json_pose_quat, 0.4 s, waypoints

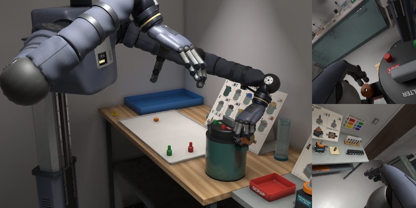R 448 -279 1361, 0 0 -100, 100 0 0, 96, tips 15 -12 123, 21 106 124, 4 106 125, -13 107 122, -28 104 102. L 584 167 1039, 0 1 -100, 59 81 0, 32, tips 15 -23 124, 24 -71 126, 6 -70 125, -10 -40 62, -21 -40 55. Base. Camera 667 -1116 1578, -30 91 -31, 95 31 -1
{"right": {"position": [0.448, -0.279, 1.361], "rotation": [0.000, -0.707, -0.707, 0.000], "gripper": 0.096, "thumb": [0.015, -0.012, 0.123], "index": [0.021, 0.106, 0.124], "middle": [0.004, 0.106, 0.125], "ring": [-0.013, 0.107, 0.122], "little": [-0.028, 0.104, 0.102]}, "left": {"position": [0.584, 0.167, 1.039], "rotation": [0.001, -0.309, -0.951, -0.002], "gripper": 0.032, "thumb": [0.015, -0.023, 0.124], "index": [0.024, -0.071, 0.126], "middle": [0.006, -0.070, 0.125], "ring": [-0.010, -0.040, 0.062], "little": [-0.021, -0.040, 0.055]}, "base": [0.000, 0.000, 0.000]}

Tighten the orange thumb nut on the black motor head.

{"right": {"position": [0.447, -0.278, 1.362]}, "left": {"position": [0.586, 0.169, 1.037], "rotation": [0.000, -0.025, -1.000, -0.001], "ring": [-0.010, -0.040, 0.065], "little": [-0.021, -0.039, 0.059]}}
